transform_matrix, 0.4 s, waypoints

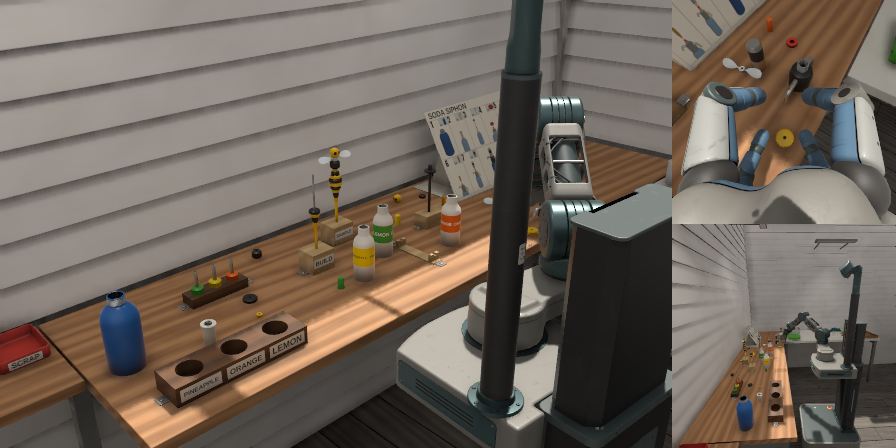R 482 -629 96, 43 -63 -65, -84 -3 -54, 70, tips 0 -44 158, 44 0 158, 0 45 158, -44 0 158. Base. Camera -640 900 859, 73 -54 -41, -61 -80 -3
matrix: -0.320 -0.842 0.434 0.482 -0.780 -0.026 -0.626 -0.629 0.538 -0.538 -0.648 0.096; gripper: 0.070; thumb: 0.000 -0.044 0.158; index: 0.044 0.000 0.158; middle: 0.000 0.045 0.158; ring: -0.044 0.000 0.158
base: 0.000 0.000 0.000

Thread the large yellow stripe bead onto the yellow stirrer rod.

matrix: -0.324 -0.842 0.432 0.482 -0.775 -0.026 -0.632 -0.633 0.543 -0.539 -0.644 0.075; index: 0.045 0.000 0.158
base: 0.000 0.000 0.001
